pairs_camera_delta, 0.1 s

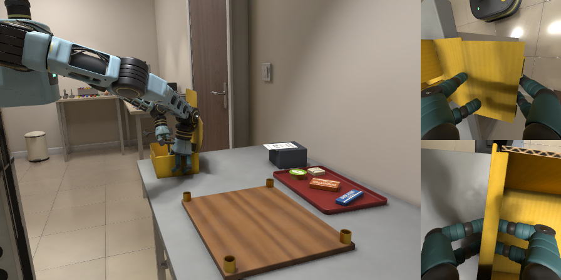R -124 125 1165, -19 97 14, -39 -20 90, 3, tips 19 -11 108, 19 9 107, -19 4 107, -19 -17 107. L -208 65 1497, 21 94 -27, -17 31 93, 76, tips 19 46 131, 19 -46 129, -19 -22 109, -19 48 131. Base. Camera 401, -4 -97 -24

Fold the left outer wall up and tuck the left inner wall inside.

R: position x=-1 y=+3 z=+1 rotation rx=+0.2 ry=+0.1 rz=+0.1 grip=-3 thumb thumb_x=+0 thumb_y=+9 thumb_z=-5 index index_x=+0 index_y=-7 index_z=-3 middle middle_x=+0 middle_y=-3 middle_z=-2 ring ring_x=+0 ring_y=+6 ring_z=-4 | L: position x=+0 y=-2 z=+3 rotation rx=+2.3 ry=-0.5 rz=+1.5 grip=-3 thumb thumb_x=+0 thumb_y=+1 thumb_z=+0 index index_x=+0 index_y=+3 index_z=+0 middle middle_x=+0 middle_y=+5 middle_z=+0 ring ring_x=+0 ring_y=-1 ring_z=+0 | base forward=+0 left=+0 turn_left=+0.0
